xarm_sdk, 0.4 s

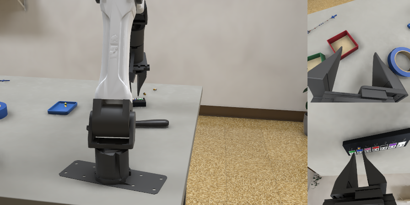R 471 -178 862, 32 15 -93, -44 90 -1, 18. L 291 339 940, 77 -27 -57, -42 -90 -14, 75. Camera -505 -576 1167, 90 31 -30, 33 -94 1
right.set_servo_cartesian([471.5, -178.1, 861.6, -179.4, 20.8, -153.8])
right.set_gripper_position(204)
left.set_servo_cartesian([291.2, 338.5, 939.6, -166.0, -53.7, -36.5])
left.set_gripper_position(850)

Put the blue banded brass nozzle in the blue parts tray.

right.set_servo_cartesian([470.0, -177.3, 849.5, -179.4, 20.4, -153.7])
left.set_servo_cartesian([291.2, 338.6, 939.6, -166.0, -53.7, -36.5])
